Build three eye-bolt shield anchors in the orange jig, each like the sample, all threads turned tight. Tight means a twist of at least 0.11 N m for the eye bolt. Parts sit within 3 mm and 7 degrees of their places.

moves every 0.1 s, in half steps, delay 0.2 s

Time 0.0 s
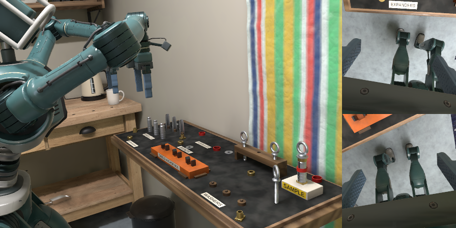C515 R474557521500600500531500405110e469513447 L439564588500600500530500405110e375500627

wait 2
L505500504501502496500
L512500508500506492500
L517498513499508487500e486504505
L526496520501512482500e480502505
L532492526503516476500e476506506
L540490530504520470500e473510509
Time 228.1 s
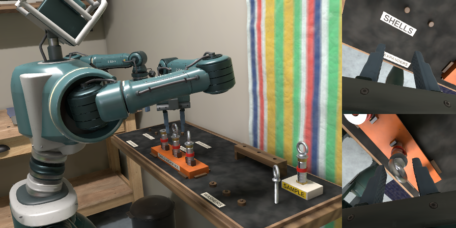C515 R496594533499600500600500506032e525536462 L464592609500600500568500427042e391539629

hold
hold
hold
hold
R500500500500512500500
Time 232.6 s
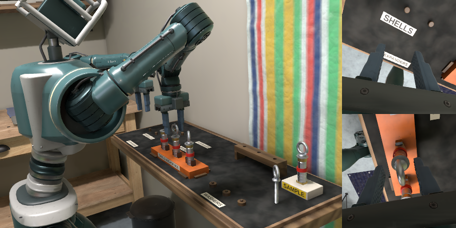C515 R495595533499600500584501554045e512506467 L464592609500600500568500427042e391539629

R502500501500414500500
R502502501500392500500
R500502500500382500500
R500500500500380500500
R500500500503380499500e512522493
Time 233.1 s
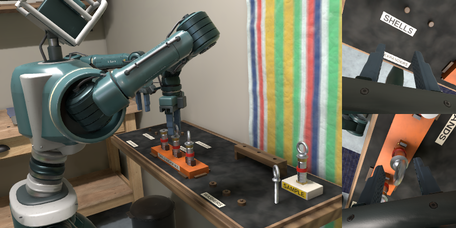C515 R495595533499600499518501598045e517513465 L464592609500600500568500427042e391539629

R502500501503380499500
R501500498500380500500
R500500500500380500500
R500500500500380500500
R501500498500380500500
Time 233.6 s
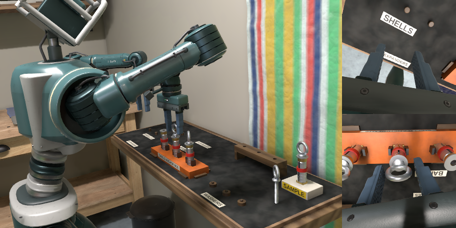C515 R495595533499600500420499560045e520520464 L464592609500600500568500427042e391539629

R502500501500380500500e508520497
R500500500500380500500
R500502500501380498500
R500500500500380500500e505516498
R500500500500380500500
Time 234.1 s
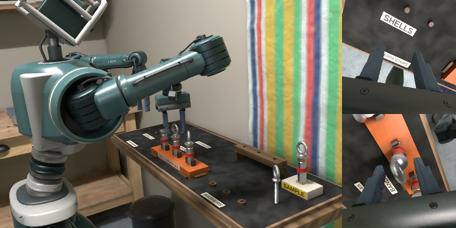C515 R495595533499600500411499454045e522526463 L464592609500600500568500427042e391539629

R500500500500380500500
R501502498500380500500
R500500500500380500500e503512499
R500500500500380500500
R500498500500380500500
